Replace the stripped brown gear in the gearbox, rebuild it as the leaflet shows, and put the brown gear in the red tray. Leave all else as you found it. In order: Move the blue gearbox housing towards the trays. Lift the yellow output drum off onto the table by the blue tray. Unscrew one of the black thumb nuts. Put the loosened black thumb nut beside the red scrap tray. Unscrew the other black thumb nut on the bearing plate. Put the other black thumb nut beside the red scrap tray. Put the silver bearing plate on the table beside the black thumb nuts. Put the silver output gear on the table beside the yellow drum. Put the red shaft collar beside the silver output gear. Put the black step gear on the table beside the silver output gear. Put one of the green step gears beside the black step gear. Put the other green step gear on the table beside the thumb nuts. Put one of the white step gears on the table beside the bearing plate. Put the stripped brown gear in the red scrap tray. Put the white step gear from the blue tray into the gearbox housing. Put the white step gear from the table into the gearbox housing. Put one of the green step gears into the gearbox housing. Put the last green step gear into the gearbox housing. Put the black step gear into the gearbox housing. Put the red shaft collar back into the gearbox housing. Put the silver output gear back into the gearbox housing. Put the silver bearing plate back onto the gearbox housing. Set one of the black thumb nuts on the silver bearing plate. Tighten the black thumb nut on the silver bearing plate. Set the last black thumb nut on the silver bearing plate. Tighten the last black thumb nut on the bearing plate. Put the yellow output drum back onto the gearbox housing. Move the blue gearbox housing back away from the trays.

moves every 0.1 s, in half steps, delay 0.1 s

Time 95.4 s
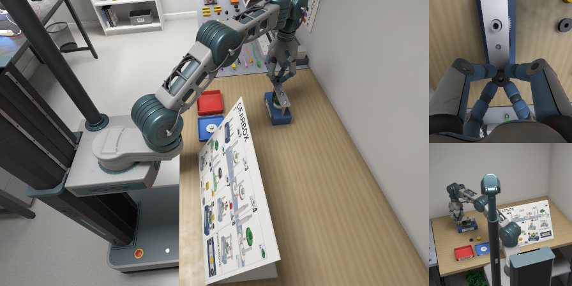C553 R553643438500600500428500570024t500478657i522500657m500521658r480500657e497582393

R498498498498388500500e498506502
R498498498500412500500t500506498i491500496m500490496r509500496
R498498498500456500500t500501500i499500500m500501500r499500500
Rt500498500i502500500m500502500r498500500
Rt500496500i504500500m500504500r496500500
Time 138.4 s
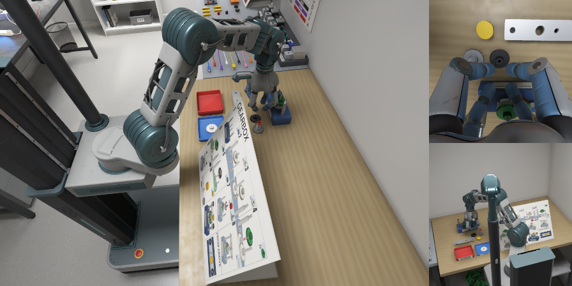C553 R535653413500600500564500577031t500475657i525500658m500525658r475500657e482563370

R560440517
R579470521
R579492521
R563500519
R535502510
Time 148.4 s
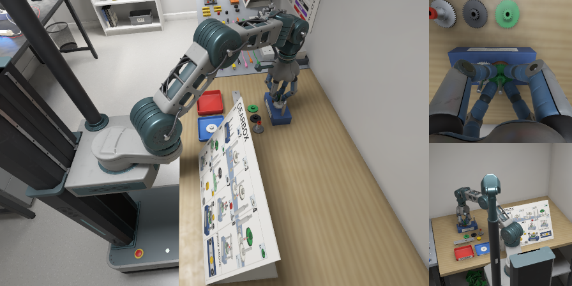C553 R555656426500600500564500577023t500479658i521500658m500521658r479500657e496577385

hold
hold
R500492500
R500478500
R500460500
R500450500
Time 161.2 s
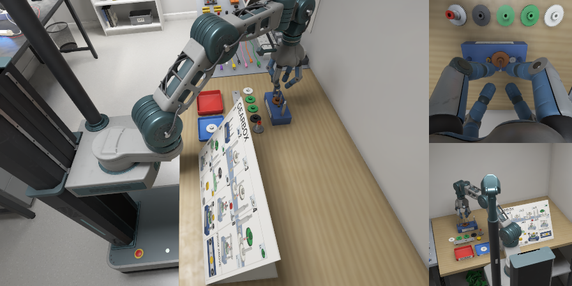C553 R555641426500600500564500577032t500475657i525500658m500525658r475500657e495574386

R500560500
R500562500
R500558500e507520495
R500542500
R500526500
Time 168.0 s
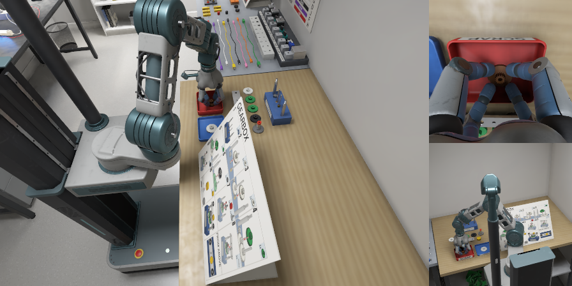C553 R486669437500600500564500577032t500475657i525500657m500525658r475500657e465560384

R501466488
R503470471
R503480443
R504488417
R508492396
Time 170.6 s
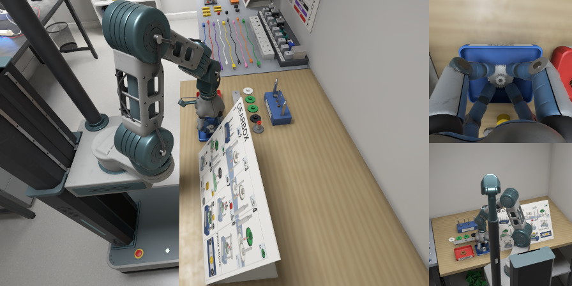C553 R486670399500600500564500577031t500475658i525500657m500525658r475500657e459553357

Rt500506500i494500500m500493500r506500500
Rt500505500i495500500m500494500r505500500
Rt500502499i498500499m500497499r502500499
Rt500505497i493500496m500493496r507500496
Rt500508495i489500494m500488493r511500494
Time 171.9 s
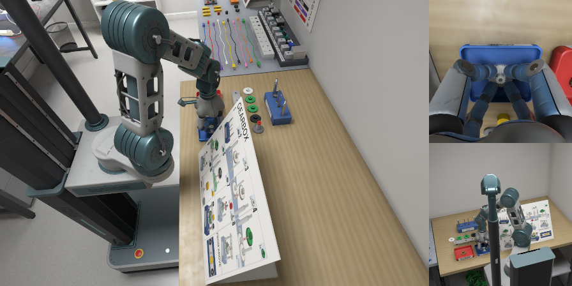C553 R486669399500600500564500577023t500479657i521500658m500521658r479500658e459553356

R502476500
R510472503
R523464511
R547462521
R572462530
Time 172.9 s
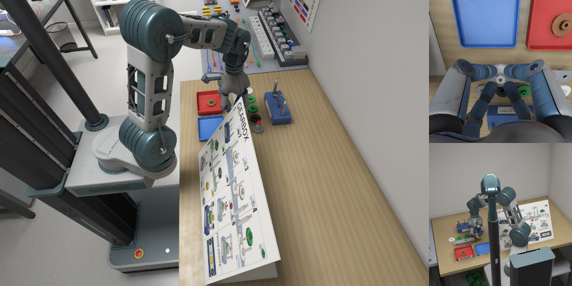C553 R511651409499600500564500577023t500479657i521500658m500521658r479500658e467555361

R595458539
R595462539
R595466539
R597478541
R597492541
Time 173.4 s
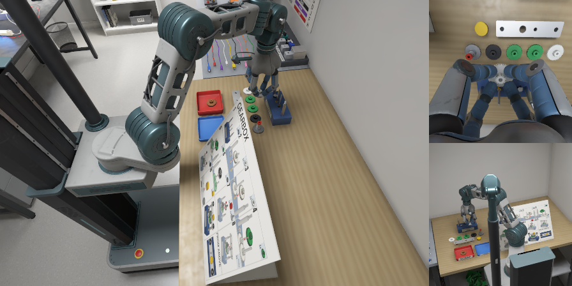C553 R536640418499600500564501577023t500479657i521500658m500521658r479500658e482563373

R583500535
R561502525
R532502514
hold
hold
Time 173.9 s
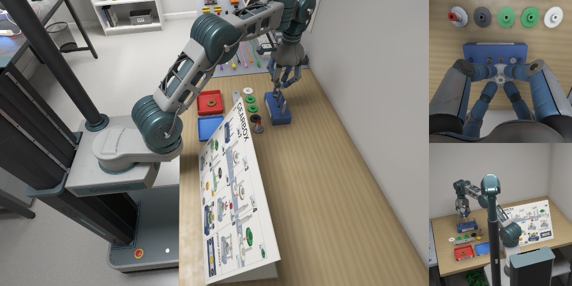C553 R554640426499600500564501577023t500479657i521500658m500521658r479500658e495574386

hold
hold
R500514500
R500528500
R500530500
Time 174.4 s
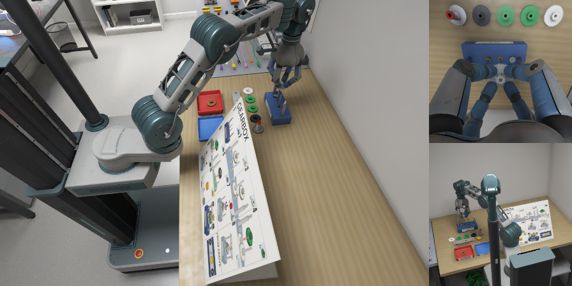C553 R555641426500600500564500577023t500479657i521500658m500521658r479500658e495574386

R498522500
hold
R500504500
hold
hold
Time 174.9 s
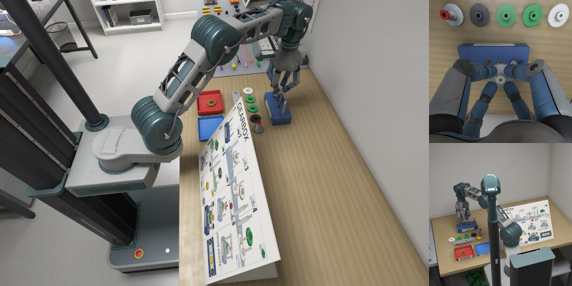C553 R554645426500600500564500577023t500479657i521500658m500521658r479500658e495575385

R500520500
R500542500
R500554500
R500554500e508518497
R500544500
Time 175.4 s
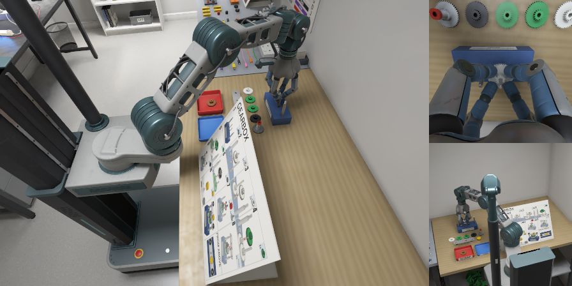C553 R554654426500600500564500577023t500479657i521500658m500521658r479500658e496576386

R500532500t500509496
R500516500t500506497i491500495m500490495r509500495
R500504500t500500499i498500498m500498498r502500498
Rt500496500i504500500m500503499r497500500
Rt500495500m500504499r496500500
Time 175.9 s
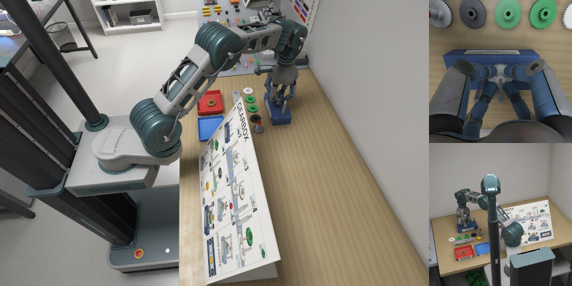C553 R554660426500600500564500577023t500479657i521500657m500521658r479500657e497579385

Rt500496501i505500501r495500501
Ri502500500m500503500r497500500
Rm500501501r499500500
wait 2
R500486500
R500472500
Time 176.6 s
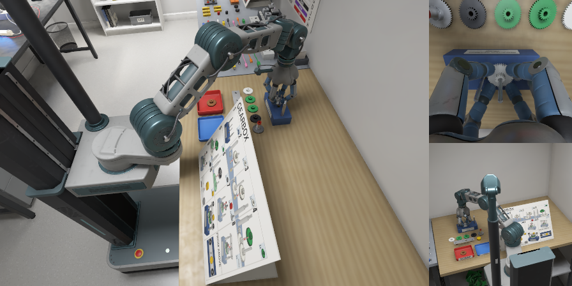C553 R554659426500600500564500577032t500474658i525500657m500525658r475500657e497579385

R500456500
R500450500
R500452500
R498462500
R491468505
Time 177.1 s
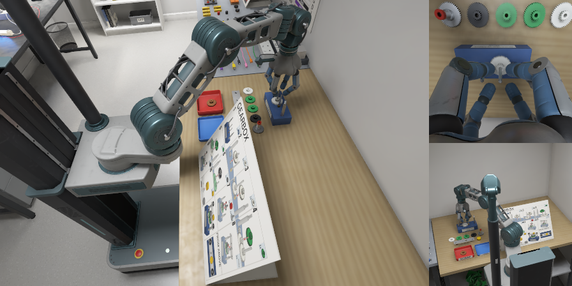C553 R554648426500600500564500577032t500474658i525500657m500525658r475500657e495576385

R475474513
R451486526
R430496536
R421512551
R425526561
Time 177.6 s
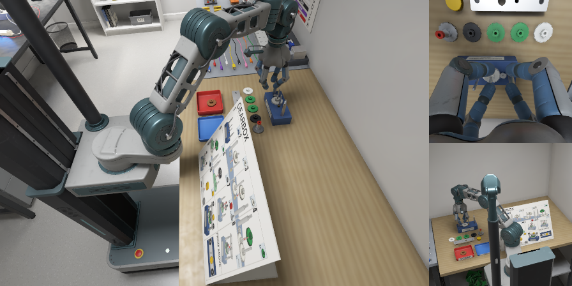C553 R543644432500600500564500577032t500474658i525500657m500525658r475500657e489570386

R440546571
R456560576
R466564574e502538550
R473560566e501536546
R483552542e502526534
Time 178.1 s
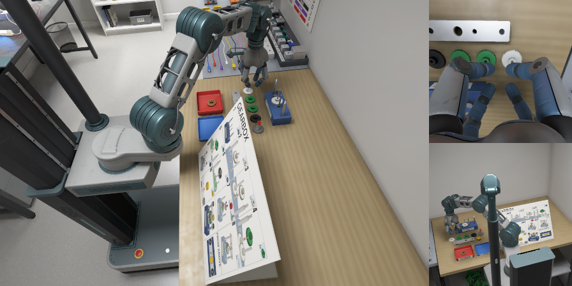C553 R530658451500600499564501577032t500474658i525500657m500525658r475500657e485573396

R490544521e504518520
R497526506
hold
R500500500
R500500500
R500502500
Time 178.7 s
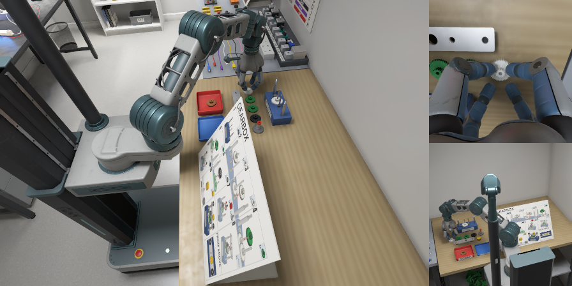C553 R528665455500600500564500577032t500474658i525500657m500525658r475500657e486578401

R500514500
R500528500
R500528500
R502518500
R500508498
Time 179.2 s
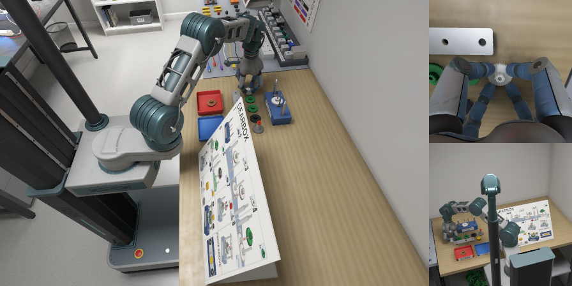C553 R528670456500600500564500577032t500474658i525500657m500525658r475500657e486579402

hold
hold
Rt500506500i496500500m500494500r505500500
hold
Rt500506499i496500500r505500500
Rt500506499i495500500m500494499r505500500
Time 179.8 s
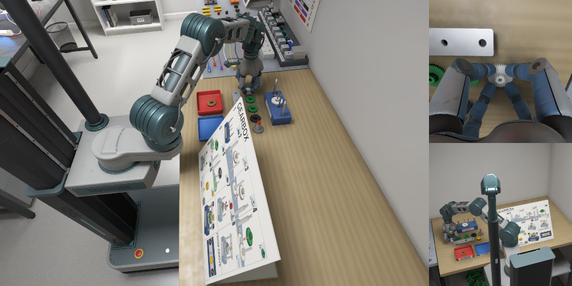C553 R528670455500600500564500577025t500478658i523500657m500522658r477500658e486580402

Rt500501499m500499499r502500500
R500504500t500502499i499500500m500497499r502500499
Rt500505498i494500497m500492497r507500497
Rt500508496i490500494m500488494r511500494
Rt500510495i488500493m500486493r514500493
Ri488500494
Rt500510496
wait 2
R500494500
R500486500
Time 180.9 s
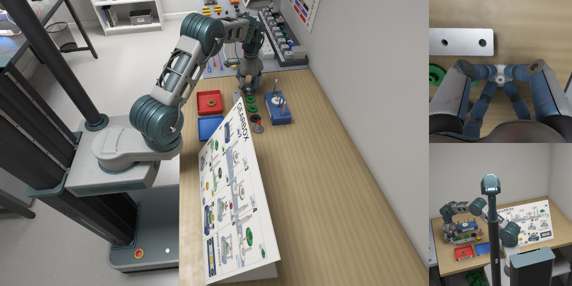C553 R528670455500600500564500577023t500479658i521500657m500521658r479500658e486580402

R500478500
R500476500
R504466498
R507454491
R514436480
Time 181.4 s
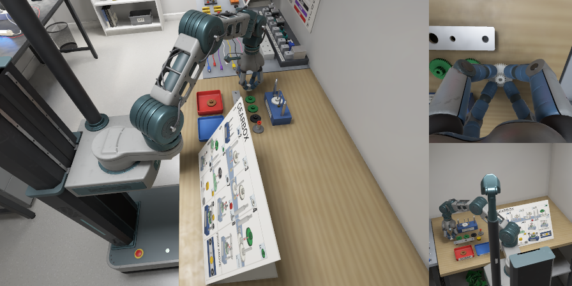C553 R528664455500600500564500577023t500479658i521500657m500521658r479500658e486577401

R523420469
R528414463
R529418458
R537436451
R547458438
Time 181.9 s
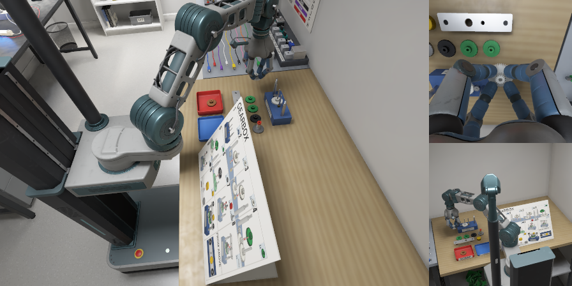C553 R535643446500600500564500577023t500479658i521500657m500521658r479500658e485571394

R556480427
R559494421
R559502421e528512461
R557502423
R547502436
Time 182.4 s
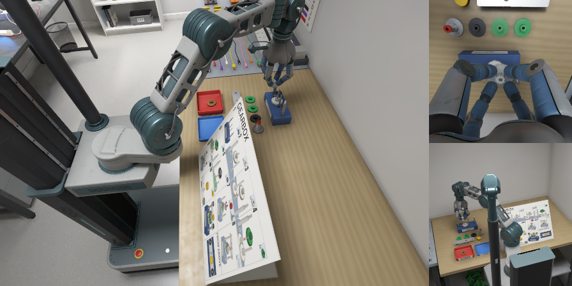C553 R549639426500600500564500577023t500479658i521500657m500521658r479500658e491570385

R533500454
R518500478
hold
hold
R498500502
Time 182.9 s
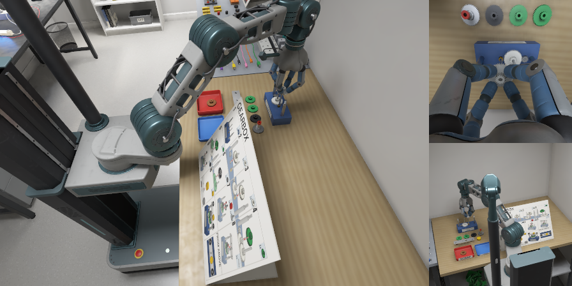C553 R556639418500600500564500577023t500479658i521500657m500521658r479500658e494572380

hold
hold
R498516500
R498530500
R500530500
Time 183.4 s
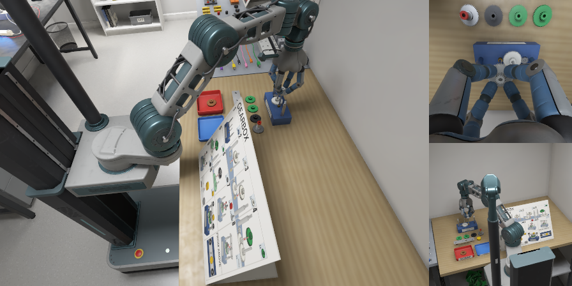C553 R555642418500600500564500577023t500479658i521500657m500521658r479500658e494572380

R500520498
hold
R500502500
hold
hold
R500518500
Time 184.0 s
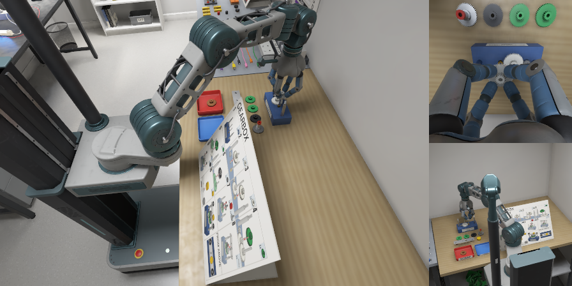C553 R555645418500600500564500577023t500479658i521500657m500521658r479500658e495573380

R500536500
R500548500
R500548500
R500538500
R500526500r513500494
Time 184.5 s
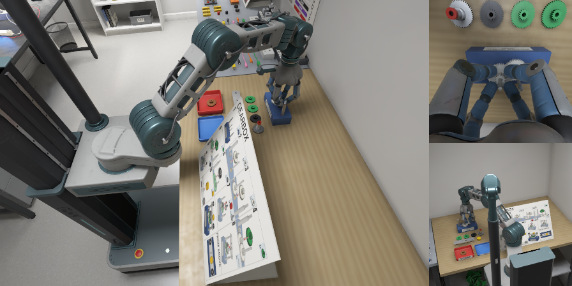C553 R555655418500600500564500577023t500479658i521500657m500521658r479500658e496575380

Rt500506497i492500496m500490495r509500495
Rt500500498i499500498m500498498r502500498
R500500500t500496500i504500500m500504500r497500500
Rt500496500m500505500r496500500
Ri504500501
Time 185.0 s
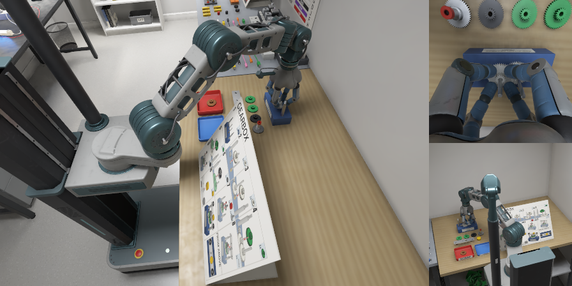C553 R555658418500600500564500577026t500477657i522500657m500522657r478500657e496576381

Rm500502500
hold
hold
R500478500
R500456500
R500446500
